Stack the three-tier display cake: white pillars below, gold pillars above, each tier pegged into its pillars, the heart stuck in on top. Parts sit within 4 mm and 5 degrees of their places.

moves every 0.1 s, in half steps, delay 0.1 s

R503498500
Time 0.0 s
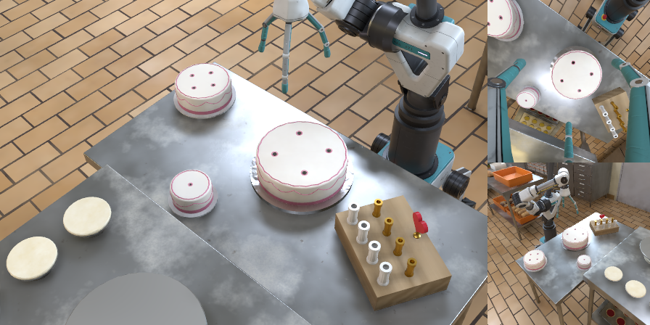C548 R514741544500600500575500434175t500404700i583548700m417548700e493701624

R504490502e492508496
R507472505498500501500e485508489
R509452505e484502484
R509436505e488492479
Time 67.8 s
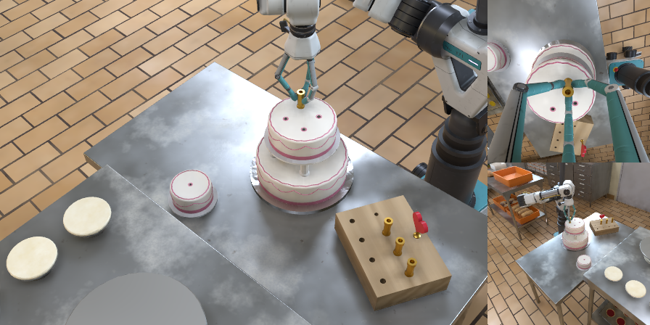C548 R520764538500600500600500500015t500485699i511506700m488507700e513713624

Rt500494500i506503500m495503500
Rt500493500i508505500m493504500
hold
Ri503502500
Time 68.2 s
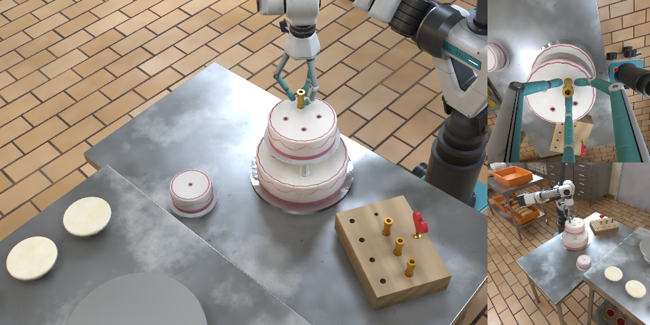C548 R520764538500600500600500500030t500478699i519511700m481511700e513713624

hold
R504496499
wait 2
R503492500
R503486500
R503470500
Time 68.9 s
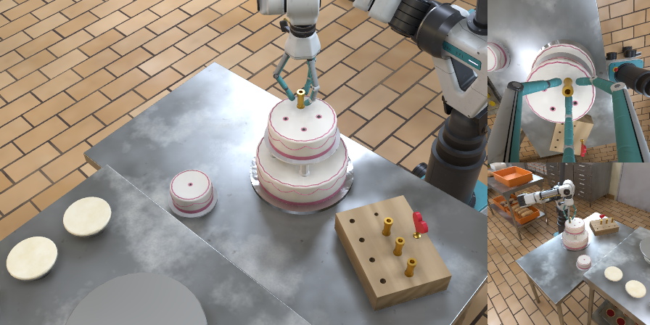C548 R520763538500600500600500500032t500478699i520511700m481511700e513712624

R504452499
R509432492
R514422483
R527434461
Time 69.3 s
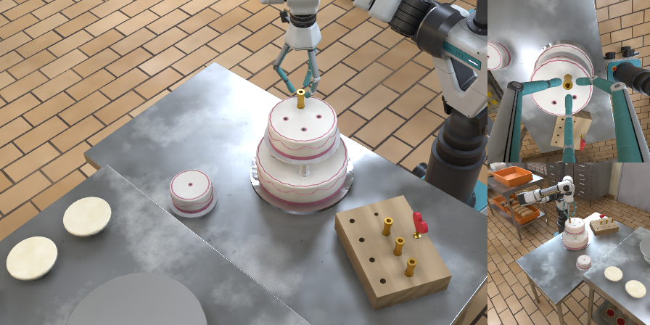C548 R521754537500600500600500500032t500478699i520511700m481511700e514708621

R541454440e504464442
R555486417e502466425
R565510403e500474413
R568530398e498486408
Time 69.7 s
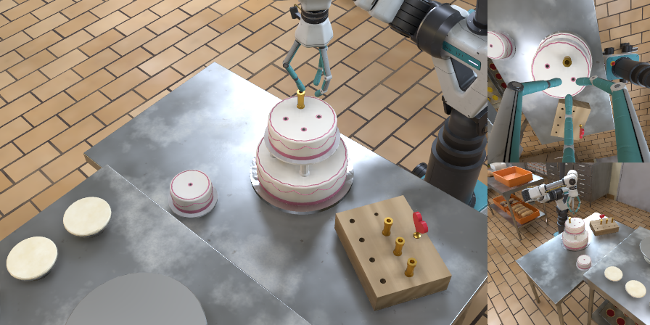C548 R529749525500600501600500500032t500478699i520511700m481511700e514702608

R569544395e498494405
R567552397e500500403
R567558399e504500405
R567560402
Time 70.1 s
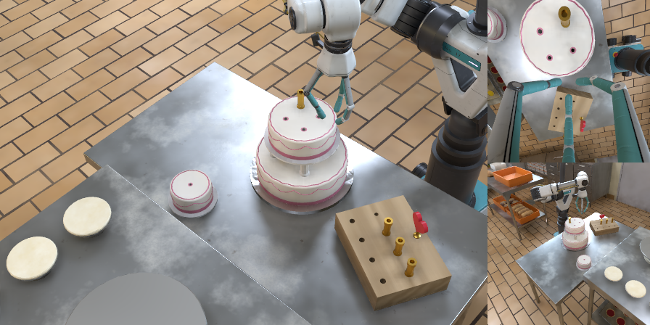C548 R540758507500600501600500500032t500478699i520511700m481511700e515700590

R565564403
R565564403
R564566402
R565564403
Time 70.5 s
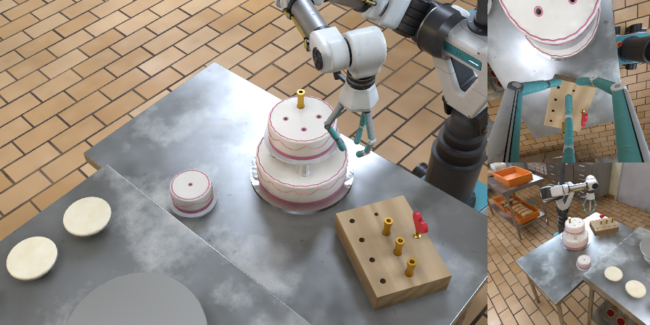C548 R551769490500600501600500500032t500478699i520511700m481511700e518702572

R565564403
R565564403
R562562406
R555556417
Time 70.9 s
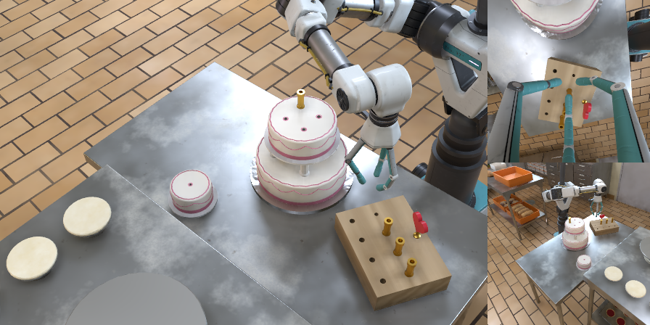C548 R561780474500600501600500500032t500478699i520511700m481511700e524706554

R549546430
R536534449
R524522467
R513510481
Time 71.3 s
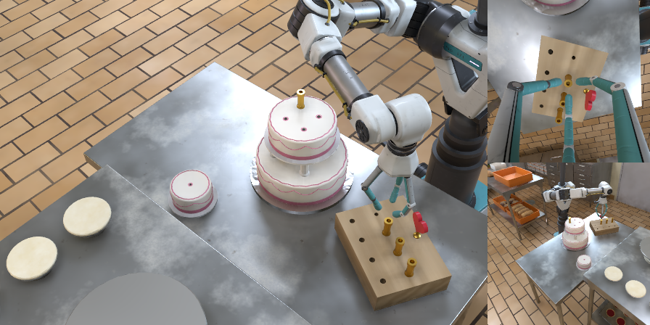C548 R568787464500600501600500500032t500478699i520511700m481511700e529710543

hold
hold
hold
R503518500
R501538502
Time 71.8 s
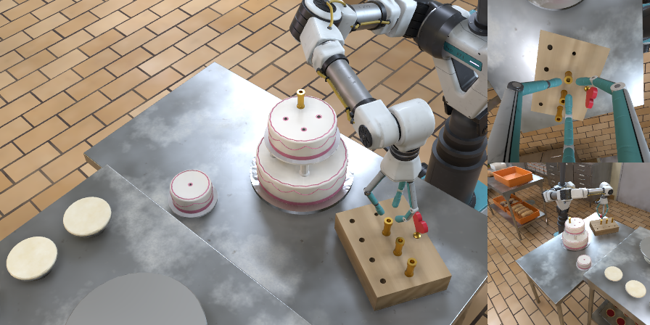C548 R568788463500600500600500500032t500478699i520511700m481511700e529710542

R503558503e492526494
R501566502t500502500i497498500m503499500e492528494
R503558500t500505500i495497500m504497500
R503542500m504497500
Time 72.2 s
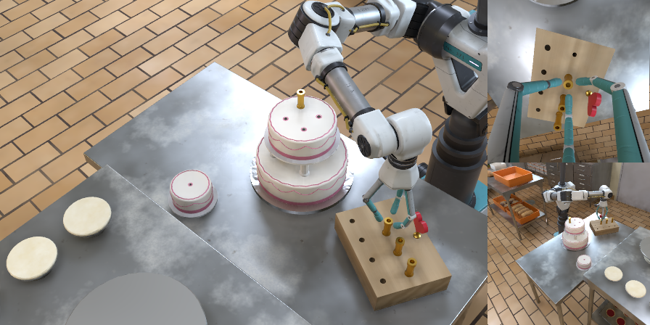C548 R568798463500600500600500500029t500479699i518510700m482511700e528714541

R503522500t500505500i495497500m504497500
Rt500505500i495497500m505498500
R503502500t500505500i495497500m505498500
Rt500505500i495497500m505498500
